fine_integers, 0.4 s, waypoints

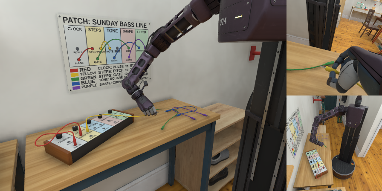R 258 -343 54, -44 -16 -88, -33 95 0, 1, tips 15 28 90, 16 45 91, 6 37 54, -8 34 48, -18 34 44. Base. Camera 365 401 378, -7 -96 -28, -100 8 -2
25830,-34252,5441,4378,-26240,1137,59,1486,2811,9005,1608,4542,9128,576,3718,5359,-802,3441,4826,-1802,3425,4351,0,0,0

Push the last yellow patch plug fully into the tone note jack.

25796,-34256,5693,4366,-26208,1081,0,1484,3305,8798,1608,4142,8928,575,3817,5312,-803,3531,4735,-1785,3473,4320,11,5,2
